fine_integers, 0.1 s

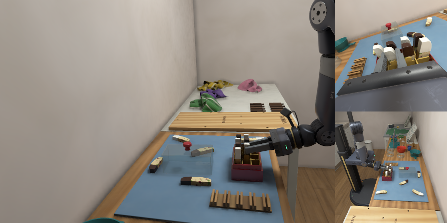R 421 -216 95, 96 10 -27, 10 -99 0, 26. Base. Camera 360 604 463, 37 -89 -27, -93 -36 -8
42093,-21565,9472,-24477,-1286,-18631,2564,0,0,0

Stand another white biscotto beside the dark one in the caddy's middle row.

42095,-21536,9482,-24506,-1237,-18645,2387,-5,-8,0
